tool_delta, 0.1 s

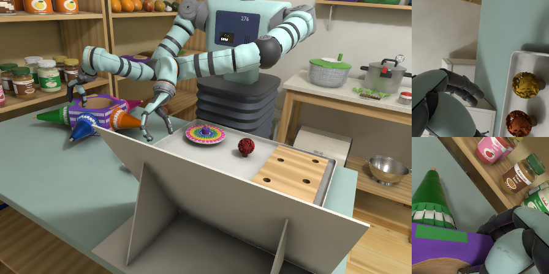R -459 393 995, 0 100 0, -92 0 39, 35, tips 13 15 104, 18 63 105, 3 63 105. L -110 362 711, 36 84 -40, 73 1 68, 59, tips 12 -3 104, 18 -75 105, 3 -75 105. Base. Camera 470, 3 45 89, 100 -6 0

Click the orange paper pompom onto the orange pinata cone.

R500500501500500500485t502514498i499490498m501495499 L488495509502485506501t500500500i500500500m500500500 B500500500
